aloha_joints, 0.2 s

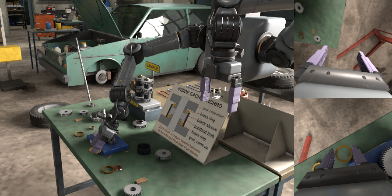R joints 76 30 -110 76 -44 -39 -29, 640 -243 62, 55 -21 -81, -36 -93 0, 55. L joints 144 39 -139 95 -78 38 131, 500 343 446, 0 0 -100, 0 100 0, 94. Torso joints 552. Base. Camera 1099 861 732, -53 -78 -34, -83 56 1
[2.513, 0.689, -2.430, 1.653, -1.366, 0.661, 2.294, 1.00, 1.320, 0.521, -1.928, 1.331, -0.767, -0.675, -0.498, 0.59, 0.552, 0.000, 0.000, 0.000]

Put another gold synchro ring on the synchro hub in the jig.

[2.512, 0.689, -2.430, 1.654, -1.365, 0.659, 2.295, 1.00, 1.404, 0.574, -1.907, 1.442, -0.862, -0.667, -0.465, 0.48, 0.553, 0.000, 0.000, 0.000]
